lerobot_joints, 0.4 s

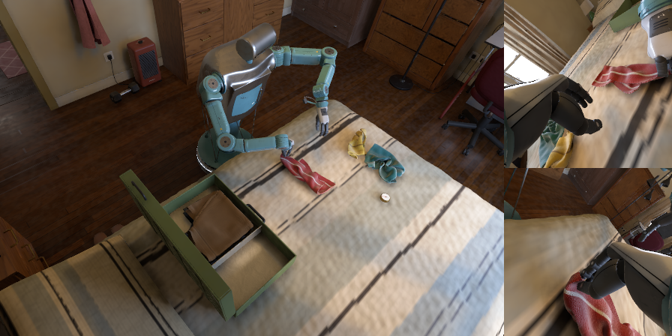R joints 73 19 -55 84 82 -79 -56, 552 -23 49, 6 4 -100, -24 97 2, 0, tips 15 32 124, 22 45 124, 5 44 124. L joints 115 53 -101 116 57 -50 51, 607 165 156, 13 -6 -99, -90 42 -14, 39, tips 15 -20 124, 21 -74 125, 4 -74 125. Torso joints 113. Base. Camera 1235 -1018 1409, -42 45 -79, 66 75 7
{"right_j1.pos": 73.0, "right_j2.pos": 19.5, "right_j3.pos": -54.9, "right_j4.pos": 83.7, "right_j5.pos": 82.2, "right_j6.pos": -78.8, "right_j7.pos": -55.8, "right_grip.pos": 0, "right_thumb_x.pos": 14.9, "right_thumb_y.pos": 31.9, "right_thumb_z.pos": 123.7, "right_index_x.pos": 21.9, "right_index_y.pos": 45.1, "right_index_z.pos": 123.9, "right_middle_x.pos": 4.6, "right_middle_y.pos": 43.9, "right_middle_z.pos": 124.2, "left_j1.pos": 115.5, "left_j2.pos": 53.2, "left_j3.pos": -100.9, "left_j4.pos": 115.6, "left_j5.pos": 57.1, "left_j6.pos": -49.6, "left_j7.pos": 51.2, "left_grip.pos": 41, "left_thumb_x.pos": 15.3, "left_thumb_y.pos": -20.0, "left_thumb_z.pos": 124.1, "left_index_x.pos": 21.0, "left_index_y.pos": -73.9, "left_index_z.pos": 125.3, "left_middle_x.pos": 4.1, "left_middle_y.pos": -74.1, "left_middle_z.pos": 125.1, "t1.pos": 112.8, "forward.pos": 0.0, "left.pos": 0.0, "turn_left.pos": 0.0}

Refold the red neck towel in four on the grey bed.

{"right_j1.pos": 72.0, "right_j2.pos": 23.1, "right_j3.pos": -50.2, "right_j4.pos": 87.1, "right_j5.pos": 86.8, "right_j6.pos": -79.1, "right_j7.pos": -54.1, "right_grip.pos": 0, "right_thumb_x.pos": 16.7, "right_thumb_y.pos": 46.3, "right_thumb_z.pos": 119.8, "right_index_x.pos": 19.8, "right_index_y.pos": 36.7, "right_index_z.pos": 120.1, "right_middle_x.pos": 4.8, "right_middle_y.pos": 41.6, "right_middle_z.pos": 122.7, "left_j1.pos": 115.3, "left_j2.pos": 52.7, "left_j3.pos": -100.8, "left_j4.pos": 115.7, "left_j5.pos": 56.6, "left_j6.pos": -50.0, "left_j7.pos": 51.9, "left_grip.pos": 41, "left_thumb_x.pos": 15.4, "left_thumb_y.pos": -19.7, "left_thumb_z.pos": 124.1, "left_index_x.pos": 21.0, "left_index_y.pos": -73.9, "left_index_z.pos": 125.3, "left_middle_x.pos": 4.1, "left_middle_y.pos": -74.8, "left_middle_z.pos": 125.3, "t1.pos": 112.8, "forward.pos": 0.0, "left.pos": 0.0, "turn_left.pos": 0.0}
